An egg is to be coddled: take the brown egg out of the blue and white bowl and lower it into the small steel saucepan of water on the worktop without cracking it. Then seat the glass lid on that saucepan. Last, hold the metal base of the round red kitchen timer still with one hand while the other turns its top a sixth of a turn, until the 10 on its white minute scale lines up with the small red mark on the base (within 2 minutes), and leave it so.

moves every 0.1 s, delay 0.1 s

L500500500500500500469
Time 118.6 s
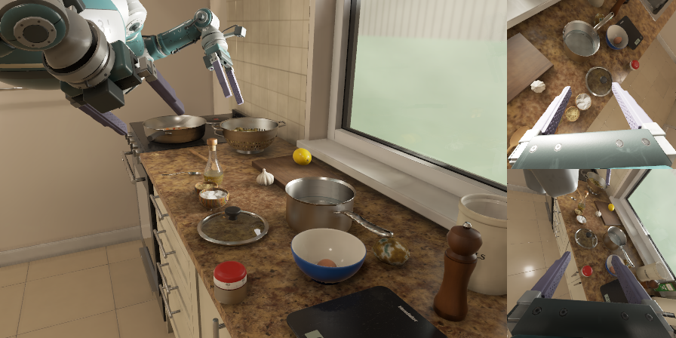C520 R462535398523561576594467498080e395517348 L487550519533582453469463413080e416523548

L500503496500501500500
L501508491501503499500
L502515482502507497500
L502521474503510497500
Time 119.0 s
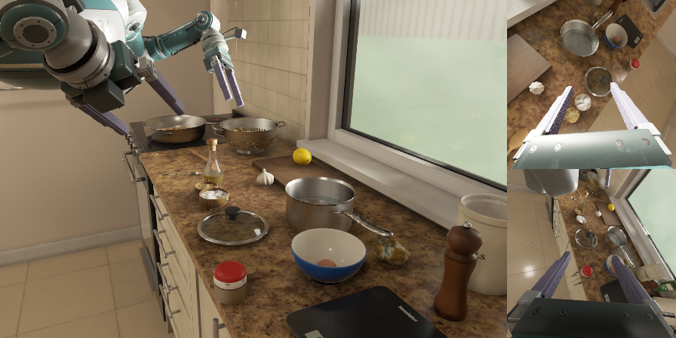C520 R462535398523561576594467498080e395517348 L487554515532582453464465414064e416524548

L504525467503512496500
L506528461503513495500
L508527456503514494500
L512522453503515494500
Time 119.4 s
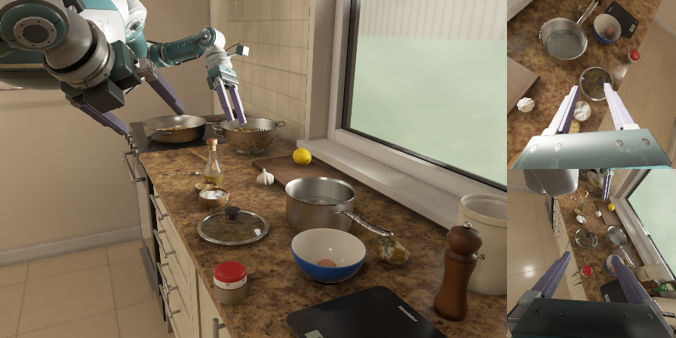C520 R462535398523561576594467498080e395517348 L490565499529582451446472421049e422526547

L516514453503515494500
L520507453503515494500
L522501456502514495500
L522496464502512495500
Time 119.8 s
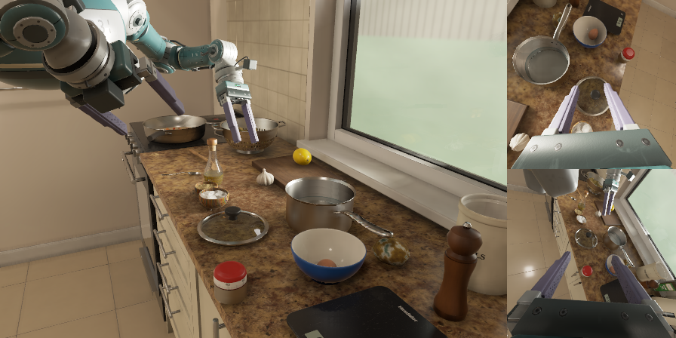C520 R462535398523561576594467498080e395517348 L497569479524583449428480434049e441523546

L522493468502511495500e536508479
L524490465502512495500e535518469
L527487460502514495500
L527486459502514494500
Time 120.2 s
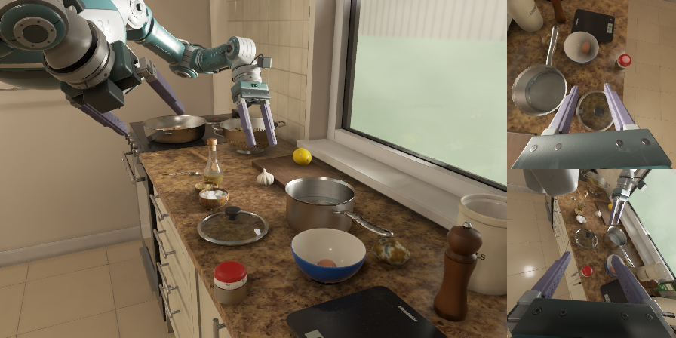C520 R462535398523561576594467498080e395517348 L507566464520583448416487447049e457528534

L528485458501515493500
L529485457501515493500
L529485458501514494500
L528486458501514494500
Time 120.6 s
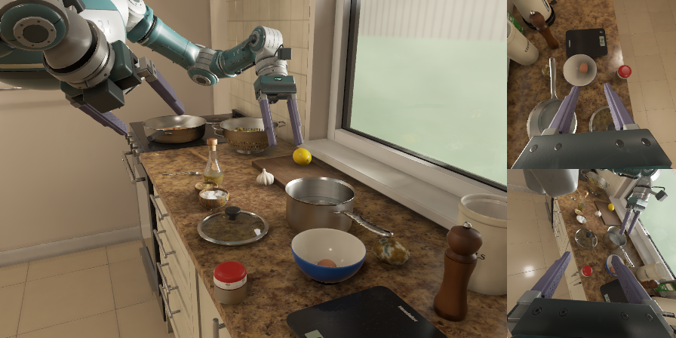C520 R462535398523561576594467498080e395517348 L519560446516583446406496466049e471528515

L528486458501515493500
L528487460500514493500
L526488465500512494500
L519491473500509495500
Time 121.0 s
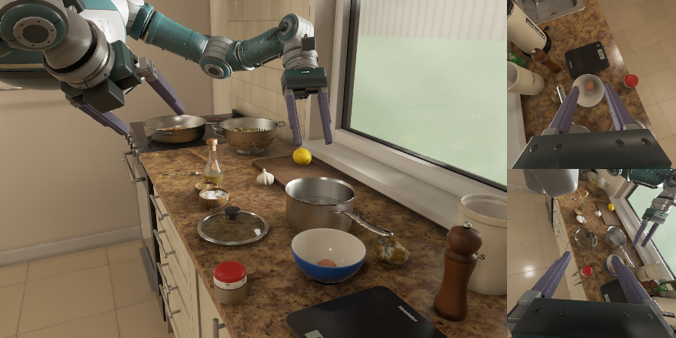C520 R462535398523561576594467498080e395517348 L530555430511582444401504487049e480519496

L514493480500506496500
L508497489
hold
L501500500
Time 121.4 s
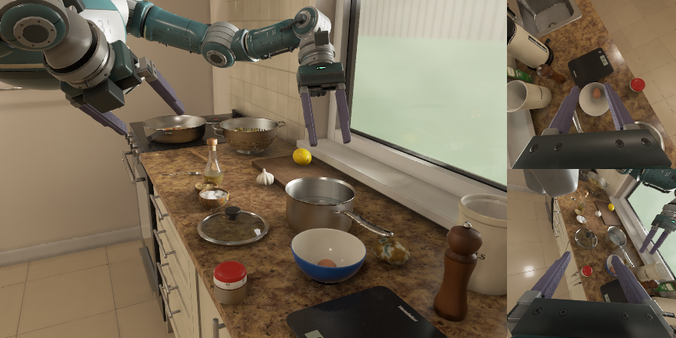C520 R462535398523561576594467498080e395517348 L533553425511582444401508492049e482514488

hold
hold
R500502500 L500502500
R500507500e500506500 L500507500e499508499
R500513500e500513500 L500512500e500514499
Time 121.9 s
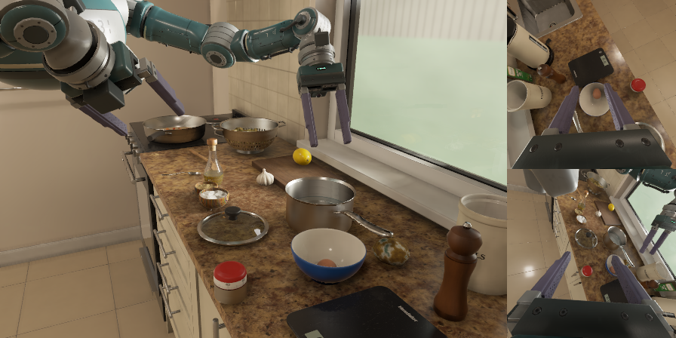C520 R462537398523561576594467498080e395518348 L534554425511582444401508492049e481515488

R500518500e500519500 L500518500500501500500e500519500
R500522500e500522500 L500522500e500522500
R500526500e499524500 L500526500e499525500
R500529500e499525501 L500529500e499526500
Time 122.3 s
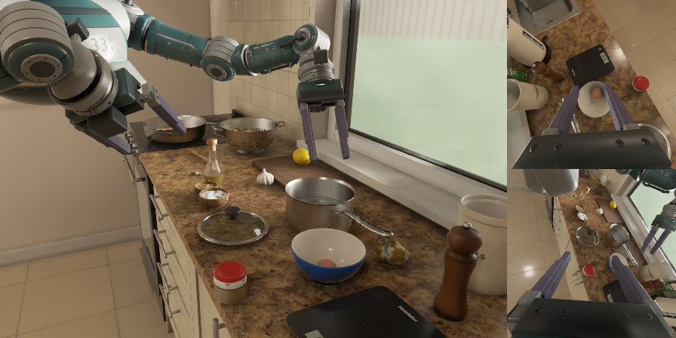C520 R462546398523561576594467498080e395527348 L534563425511582444401508493049e481524488

R500526500e499524501 L500526500e499524501
R500522500e500522500 L500523500e500523501
R500521500e500522500 L500521500e500522501
R500521500e500522500 L500521500e500522500
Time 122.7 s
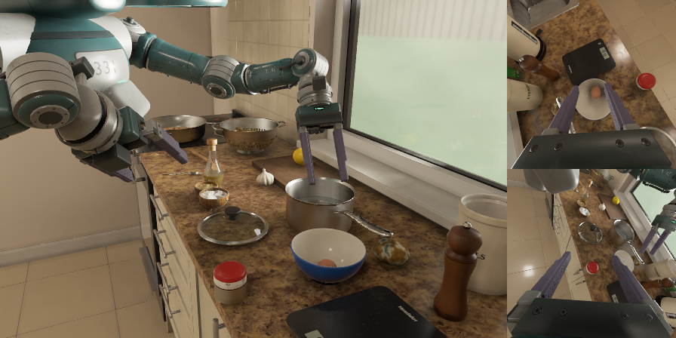C520 R462556398523561576594467498080e395537348 L534574425511582444401508493049e481534488

R500522500e500522500 L500522500e500522500
R500522500e500522500 L500522500e500523500
R500522500e500523500 L500522500e500523501
R500523500e500523500 L500523500e500524500
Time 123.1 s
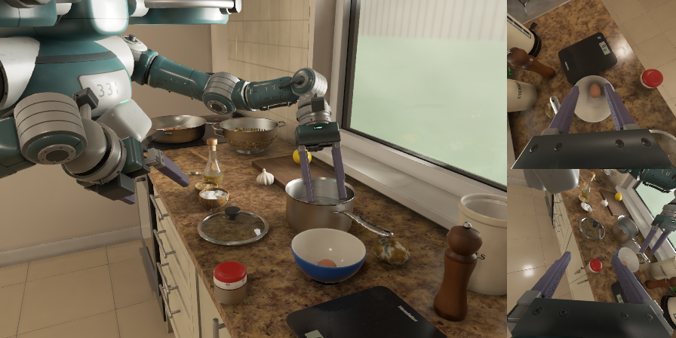C520 R462566398523561576594467498080e395546348 L534583425511582444401508493049e481543488

R500524500e500524500 L500524500e500524500
R500524500e500524500 L500524500e500524500
R500523500e500523500 L500523500e500523500
R500522500e500523500 L500522500e500523500
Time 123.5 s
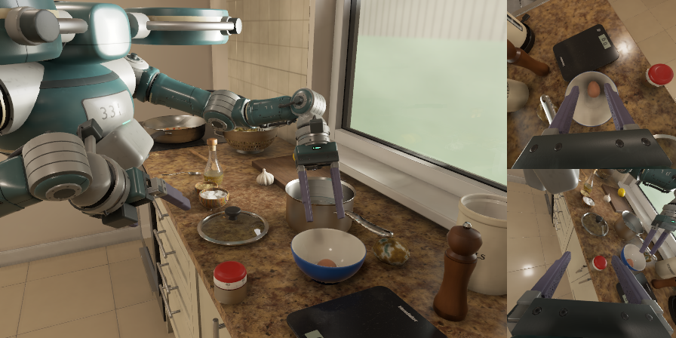C520 R462576398523561576594467498080e395556348 L534593425511582444401508493049e481553488

R500522500e500523500 L500522500e500523500
R500520500e501522500 L500520500e500522501
R500516500e501520500 L500516500e501520501
R500510500e501514500 L500510500e500513500
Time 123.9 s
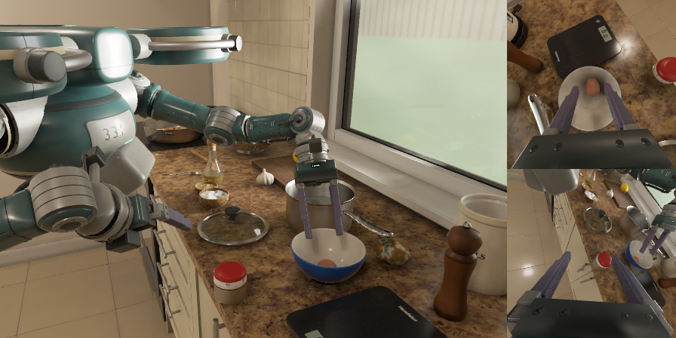C520 R462584398523561576594467498080e395566348 L533601425511582444401508493049e481563488

R500505500 L500505500
hold
hold
hold
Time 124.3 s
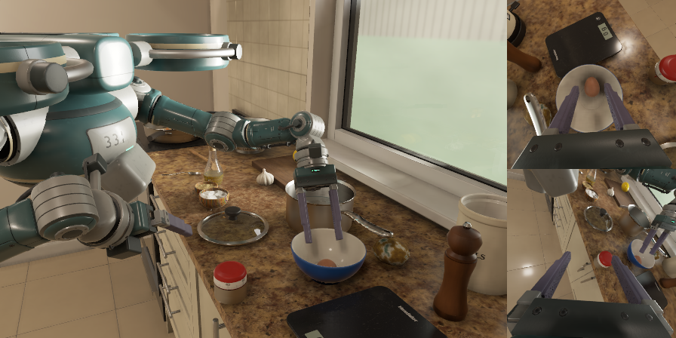C520 R462585398523561576594467498080e396567348 L534603425511582444401508493049e481564488

hold
L502508499498496502500
L504516497496492504500
L505522495494489506500
L504524493493488507500
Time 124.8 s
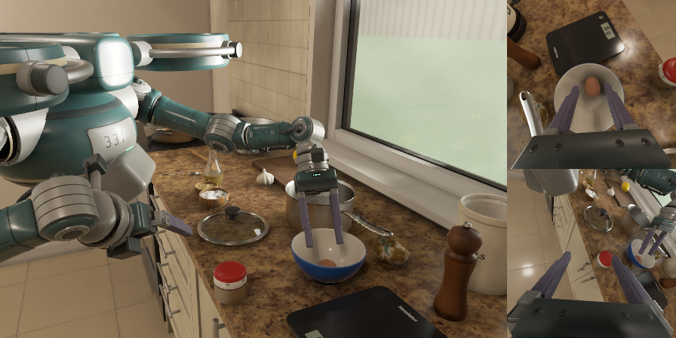C520 R462585398523561576594467498080e396567348 L535607424512580441401503485049e480566488

L503522493496492505500
L502518494498497502500
L502515495
L501513496
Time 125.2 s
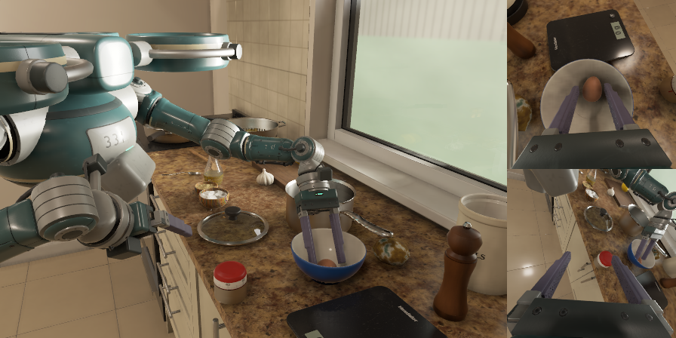C520 R462585398523561576594467498080e396567348 L536615421512577438403496476049e479568484

hold
L500502499
hold
L500502500
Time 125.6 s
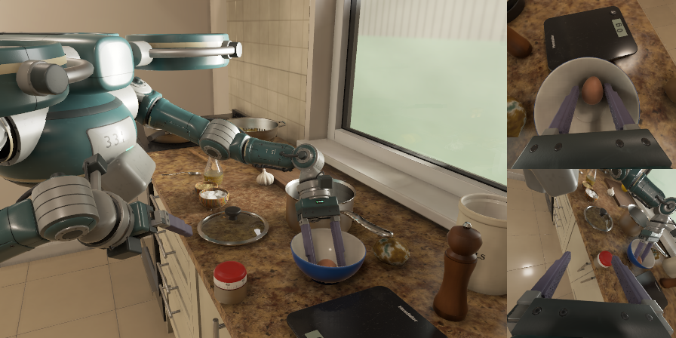C520 R462585398523561576594467498080e396567348 L536618420512577438403496476049e479567483

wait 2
L500503501501503497500
L500504502502507494497
L499504503502506495496
hold
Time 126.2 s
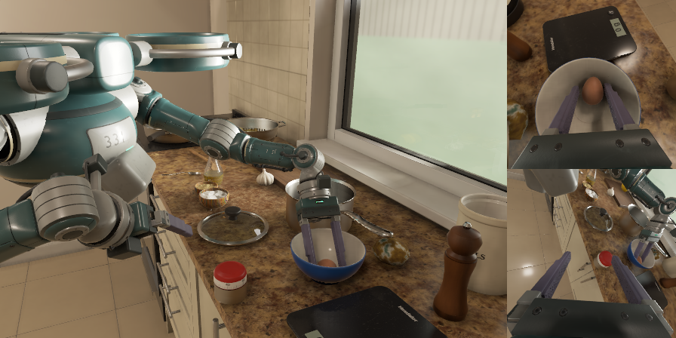C520 R462585398523561576594467498080e396567348 L536617420512577437402501482049e479567483

hold
L499503501501500500497
hold
L500502501501500499497
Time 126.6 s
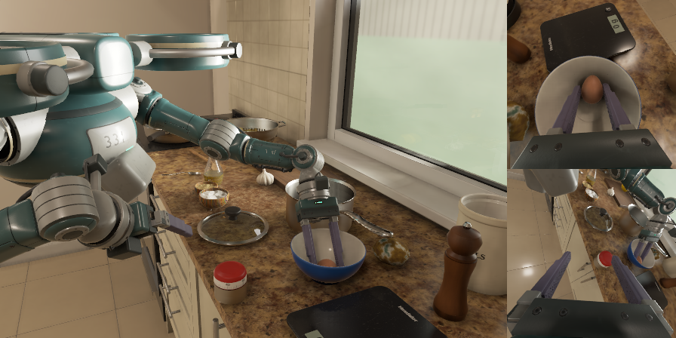C520 R462585398523561576594467498080e396567348 L536618421512577438402501482042e479568483

hold
hold
L500501501500500500500
hold
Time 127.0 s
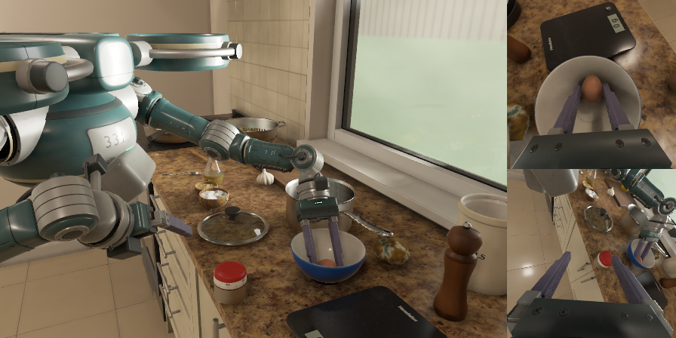C520 R462585398523561576594467498080e396567348 L536618421513578438402502482041e479568484

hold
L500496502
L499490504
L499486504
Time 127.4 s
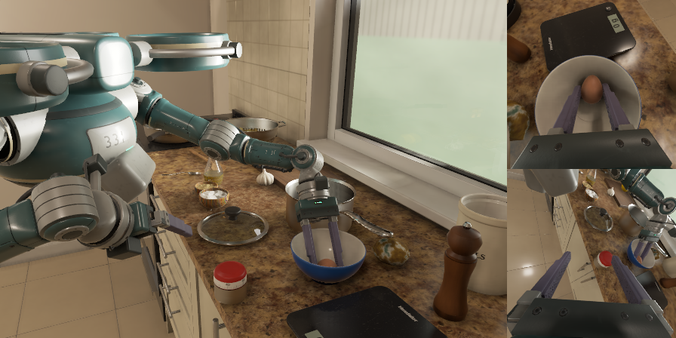C520 R462585398523561576594467498080e396567348 L536617421513578438402502482041e479568485

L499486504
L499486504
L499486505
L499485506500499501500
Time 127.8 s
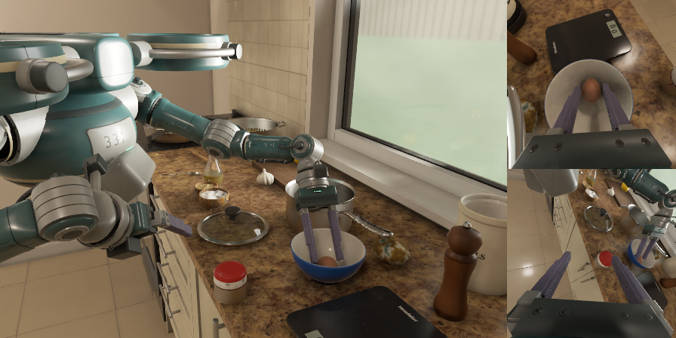C520 R462585398523561576594467498080e396567348 L535611423513578438402502482041e480568489

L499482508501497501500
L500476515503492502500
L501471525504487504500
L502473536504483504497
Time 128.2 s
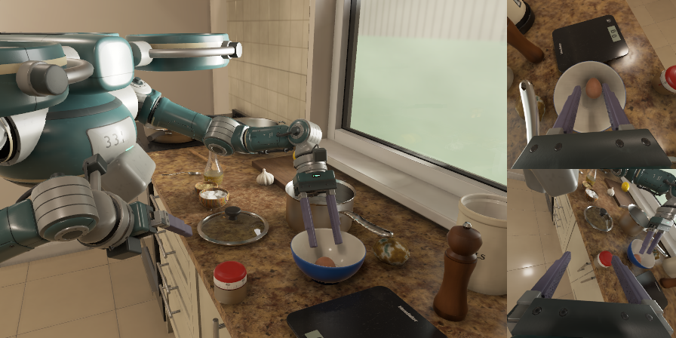C520 R462585398523561576594467498080e396567348 L535602428516580442403501474039e481567495

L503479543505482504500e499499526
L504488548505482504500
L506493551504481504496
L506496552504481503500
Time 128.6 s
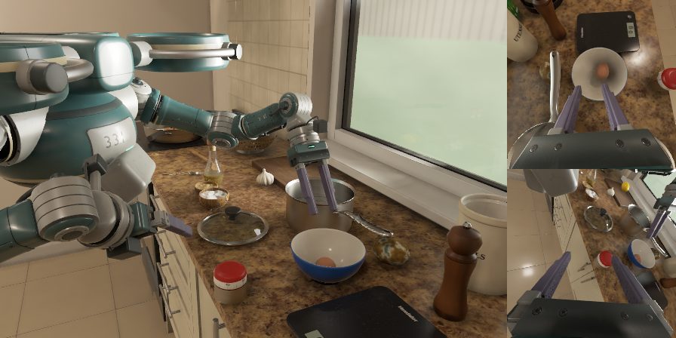C520 R462585398523561576594467498080e396567348 L537594447526584452414498450036e480566507

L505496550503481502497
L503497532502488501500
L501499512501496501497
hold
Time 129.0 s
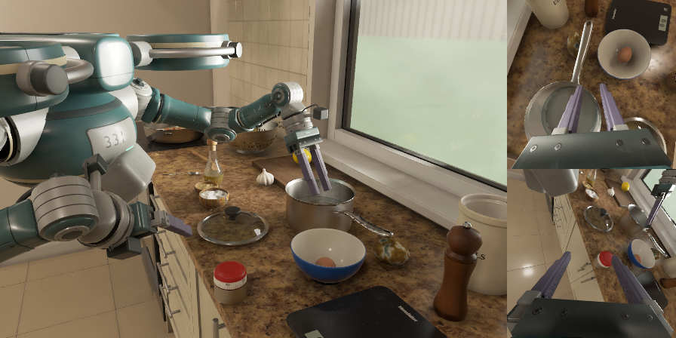C520 R462585398523561576594467498080e396567348 L538593464533586462426498432029e478566515

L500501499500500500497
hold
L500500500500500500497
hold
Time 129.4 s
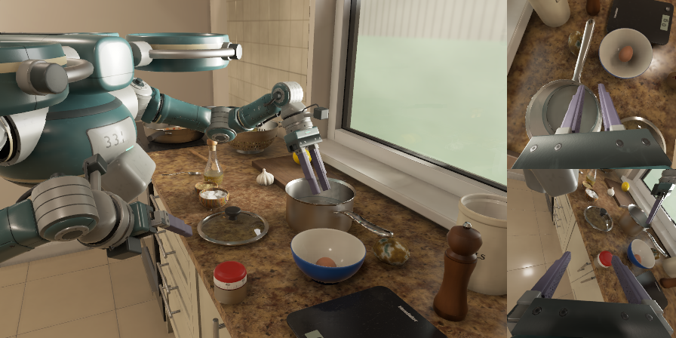C520 R462585398523561576594467498080e396567348 L538593463533586462426498432023e478566515

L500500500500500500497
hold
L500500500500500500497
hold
